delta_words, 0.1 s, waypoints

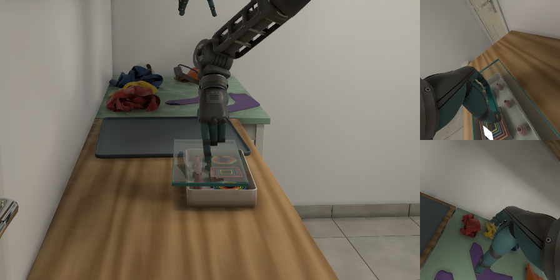R -40 98 1987, -1 100 -1, -99 -1 16, 96, tips 15 -12 123, 21 106 124, 4 106 125, -13 107 122. L 3 357 1162, 0 100 0, -6 0 100, 44, tips 15 -7 125, 16 -85 126, 6 -45 62, -11 -43 56. Base. Camera 447, 1 27 96, 100 -2 0

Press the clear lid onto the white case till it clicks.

R right 0 tipaway 0 L right 26 down 9 away 31 tipaway 0 close 16t502470496i501528496m500500500r500500500 B500500500
